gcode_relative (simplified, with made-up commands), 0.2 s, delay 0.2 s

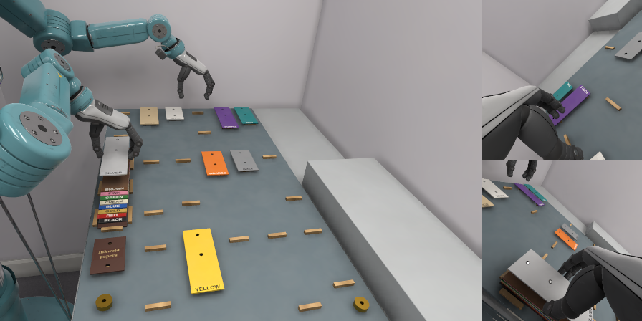R 335 101 81, -1 4 -100, 100 -1 -2, 52, tips 15 15 126, 21 82 125, 4 82 125. L 560 406 103, 0 0 -100, -100 0 0, 65, tips 15 -7 124, 22 -86 126, 4 -87 126. Base. Camera 413 -629 512, 26 81 -52, 97 -24 10

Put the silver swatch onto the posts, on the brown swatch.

T1 G91 G1 X0.0 Y0.0 Z-5.2 A0.0 B0.0 C0.0 S37.6
T2 G91 G1 X0.0 Y0.0 Z0.0 A0.0 B0.0 C0.0 S65.2
